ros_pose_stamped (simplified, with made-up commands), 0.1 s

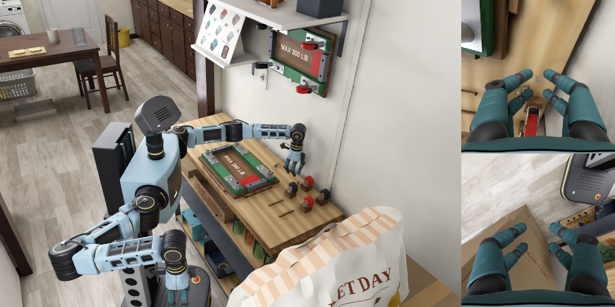R 232 -450 162, 1 0 -100, -16 99 0, 33, tips 19 -25 131, 19 25 131, -19 25 131, -19 -25 131. L 609 344 67, 1 -1 -100, 63 78 0, 15, tips 19 15 131, 19 -16 131, -19 -16 131, -19 16 131. Base. Camera 445 -1081 1129, -8 82 -57, 99 11 1
right_pose: {position: {x: 0.2316, y: -0.4501, z: 0.1619}, orientation: {x: -0.079, y: 0.997, z: 0.000, w: 0.003}}
right_gripper: {position: 0.0335}
right_thumb: {thumb_x: 0.0189, thumb_y: -0.0247, thumb_z: 0.1310}
right_index: {index_x: 0.0186, index_y: 0.0250, index_z: 0.1312}
right_middle: {middle_x: -0.0186, middle_y: 0.0253, middle_z: 0.1311}
right_ring: {ring_x: -0.0186, ring_y: -0.0253, ring_z: 0.1307}
left_pose: {position: {x: 0.6095, y: 0.3441, z: 0.0669}, orientation: {x: 0.333, y: 0.943, z: -0.002, w: 0.003}}
left_gripper: {position: 0.0149}
left_thumb: {thumb_x: 0.0188, thumb_y: 0.0155, thumb_z: 0.1313}
left_index: {index_x: 0.0186, index_y: -0.0157, index_z: 0.1311}
left_middle: {middle_x: -0.0186, middle_y: -0.0159, middle_z: 0.1312}
left_ring: {ring_x: -0.0186, ring_y: 0.0158, ring_z: 0.1309}
base: {forward: 0.0000, left: 0.0000, turn_left: 0.000}

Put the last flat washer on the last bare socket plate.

right_pose: {position: {x: 0.2316, y: -0.4502, z: 0.1618}, orientation: {x: -0.079, y: 0.997, z: 0.000, w: 0.003}}
right_thumb: {thumb_x: 0.0189, thumb_y: -0.0252, thumb_z: 0.1309}
right_index: {index_x: 0.0186, index_y: 0.0255, index_z: 0.1311}
right_middle: {middle_x: -0.0186, middle_y: 0.0254, middle_z: 0.1310}
right_ring: {ring_x: -0.0186, ring_y: -0.0254, ring_z: 0.1307}
left_pose: {position: {x: 0.6103, y: 0.3457, z: 0.0344}, orientation: {x: 0.333, y: 0.943, z: 0.003, w: 0.001}}
left_gripper: {position: 0.0140}
left_thumb: {thumb_x: 0.0188, thumb_y: 0.0154, thumb_z: 0.1313}
left_index: {index_x: 0.0186, index_y: -0.0157, index_z: 0.1312}
left_middle: {middle_x: -0.0186, middle_y: -0.0153, middle_z: 0.1312}
left_ring: {ring_x: -0.0186, ring_y: 0.0156, ring_z: 0.1310}
base: {forward: -0.0001, left: 0.0002, turn_left: 0.000}
